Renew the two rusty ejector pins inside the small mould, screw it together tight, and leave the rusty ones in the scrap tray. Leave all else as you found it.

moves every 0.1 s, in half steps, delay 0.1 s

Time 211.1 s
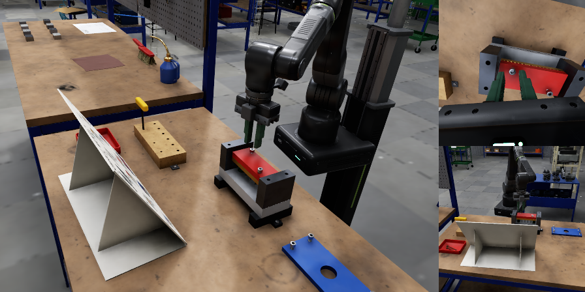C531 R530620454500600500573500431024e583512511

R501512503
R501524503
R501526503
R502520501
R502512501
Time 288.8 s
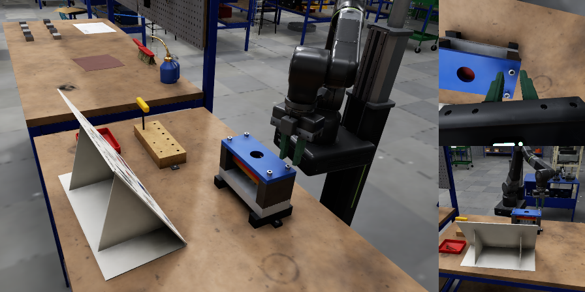C531 R549614426500600500565500424030e589515500

R501498503500618500500
R501500503500614500500
R501502503500594500500
R499504502500568500500
R499512502500538500500
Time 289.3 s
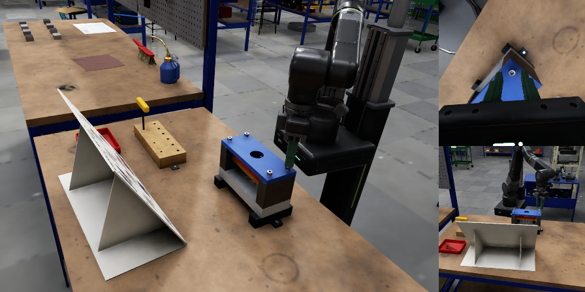C531 R550615426500600500464500407030e589515499

R501520503500514500478
R501516503
hold
hold
hold
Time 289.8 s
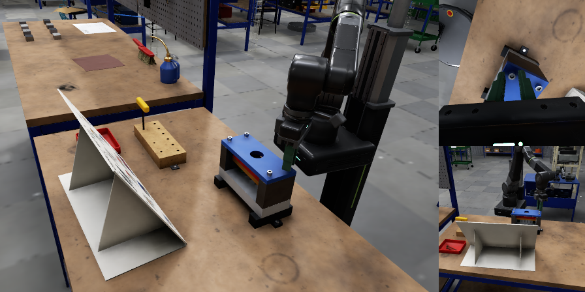C531 R549618426500600500454500411013e588516498

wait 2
R501496503500500500490
R501494503
R501496503
R501500503
R501504503
R501508503
hold
